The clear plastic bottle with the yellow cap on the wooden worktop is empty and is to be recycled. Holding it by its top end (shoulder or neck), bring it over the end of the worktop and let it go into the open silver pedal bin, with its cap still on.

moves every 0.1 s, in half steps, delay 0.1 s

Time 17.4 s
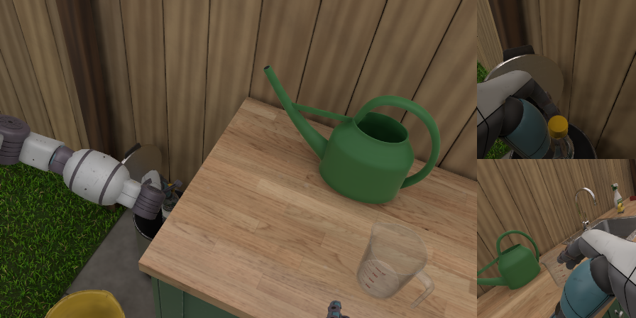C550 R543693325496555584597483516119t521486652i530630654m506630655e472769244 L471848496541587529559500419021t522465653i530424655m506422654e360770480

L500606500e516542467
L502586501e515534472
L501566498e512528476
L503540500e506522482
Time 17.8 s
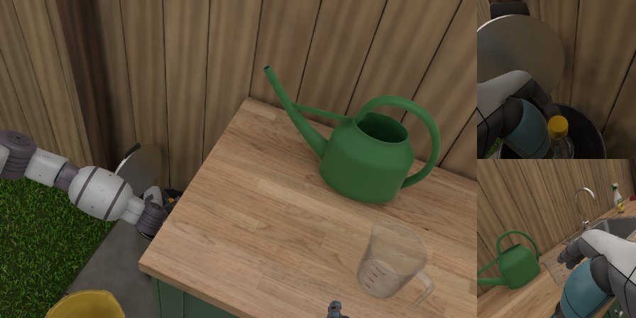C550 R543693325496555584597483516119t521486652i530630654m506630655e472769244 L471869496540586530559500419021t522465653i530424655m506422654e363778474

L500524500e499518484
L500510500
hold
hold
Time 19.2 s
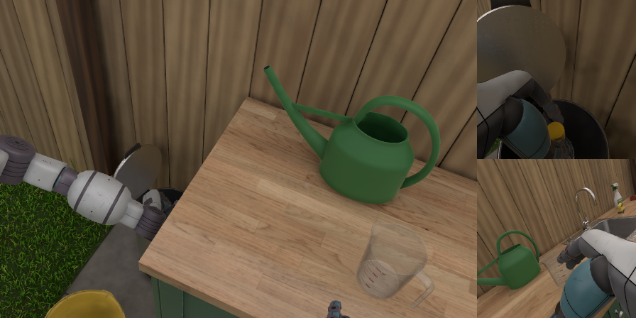C550 R543693325496555584597483516119t521486652i530630654m506630655e472769244 L469869495541586530559500419034t522471654i530417655m506416654e361780472

L460430474t500510499i500488499m500489500e458470531
L453418466501500498500t500511499i500489499m500489500e455464536
L446410462t500511500i500489500m500489500e453462535
L441410458500500500500t500511500i499489500m500489500e451462531
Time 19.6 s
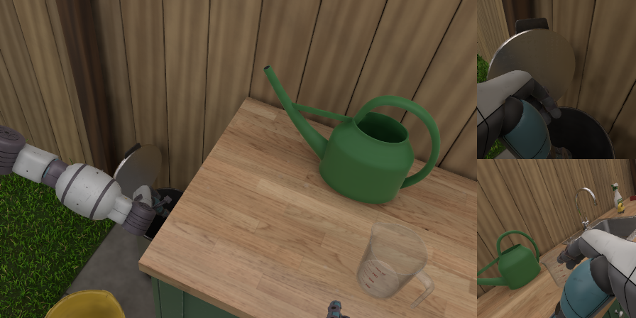C550 R543693325496555584597483516119t521486652i530630654m506630655e472769244 L462857490542586530559500419057t521481653i530404654m506404655e354776477

L439410459501500498500t500511500i499489500m500489500e450462528
L439414459t500509500i500491500m500491500e455464525
L443422459t500505500m500494500e462466522
L453432466e470470518
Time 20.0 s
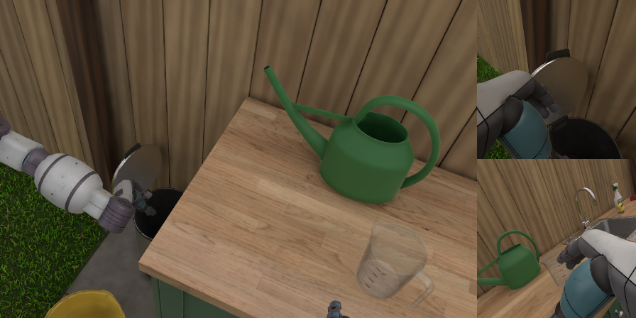C550 R543693325496555584597483516119t521486652i530630654m506630655e472769244 L450838481543585531559500419084t521495653i530390655m506390655e344768483

L466454476500498500500e480480511
L479472485
L490488493500500500500
L497496498
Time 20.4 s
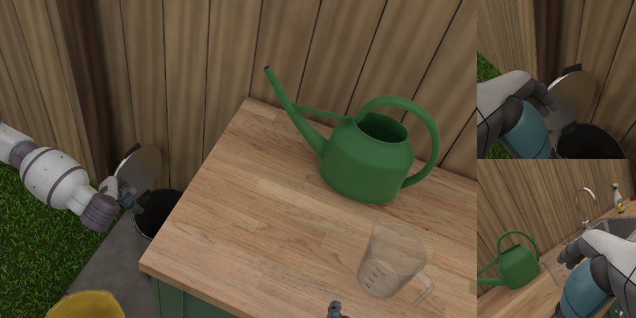C550 R543693325496555584597483516119t521486652i530630654m506630655e472769244 L443828476543584531559500419088t521497653i530388655m506388655e339763486

hold
hold
hold
hold
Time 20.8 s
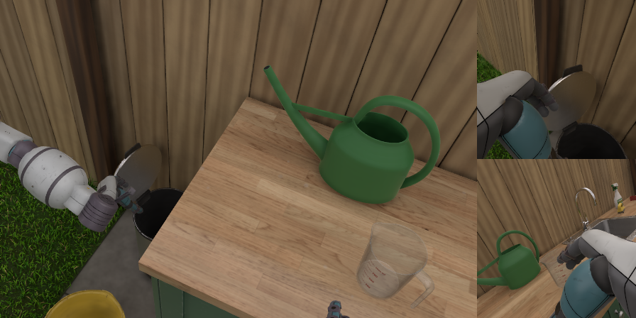C550 R543693325496555584597483516119t521486652i530630654m506630655e472769244 L442827475543585531559500419088t521497653i530388655m506388655e339763486

hold
hold
hold
hold
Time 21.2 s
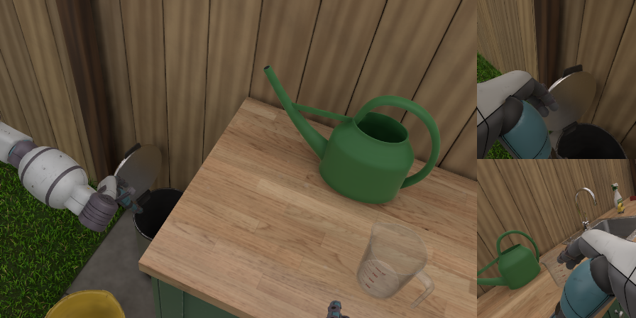C550 R543693325496555584597483516119t521486652i530630654m506630655e472769244 L442827475543585531559500419088t521497653i530388655m506388655e339763486

hold
hold
hold
hold
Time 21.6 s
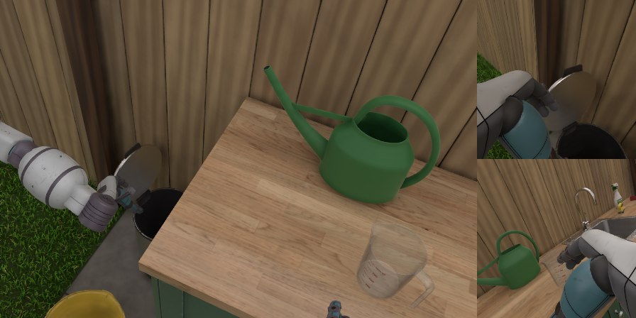C550 R543693325496555584597483516119t521486652i530630654m506630655e472769244 L443827475543585531559500419088t521497653i530388655m506388655e339763486

hold
hold
hold
hold
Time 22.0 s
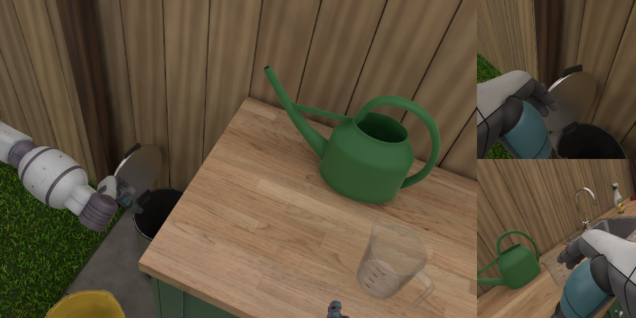C550 R543693325496555584597483516119t521486652i530630654m506630655e472769244 L443827475543585531559500419088t521497653i530388655m506388655e339763486

hold
hold
hold
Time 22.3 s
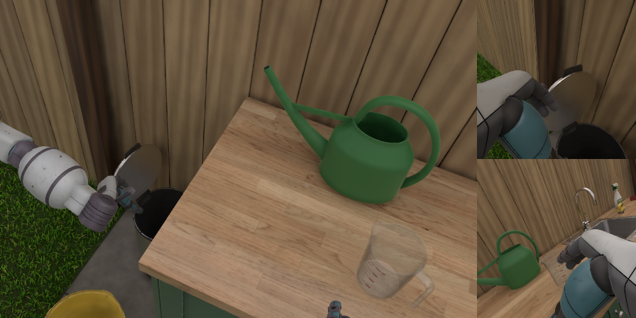C550 R543693325496555584597483516119t521486652i530630654m506630655e472769244 L443827475543585531559500419088t521497653i530388655m506388655e339763486

hold
hold
hold
hold
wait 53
done
